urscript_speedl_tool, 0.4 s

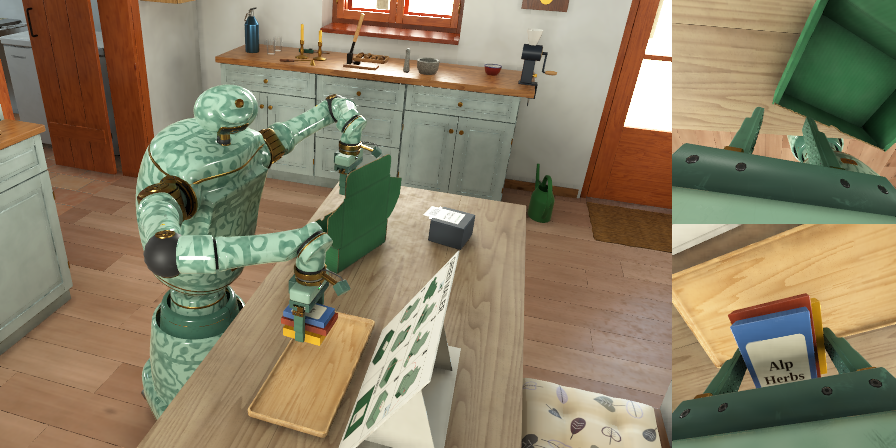R -29 807 1029, 0 100 0, -37 0 -93, 90. L 64 746 1641, -2 100 0, -44 0 -90, 50. Base. Camera 893, 2 47 88, 100 -4 0

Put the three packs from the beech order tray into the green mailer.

speedl(in_tool([-0.200, -0.023, -0.086, -0.01, 0.01, 0.08]), a=5) # right
rq_move(71) # right
speedl(in_tool([0.000, 0.000, 0.000, 0.00, 0.00, 0.00]), a=5) # left
rq_move(138) # left
set_base([0.000, 0.000, 0.000])
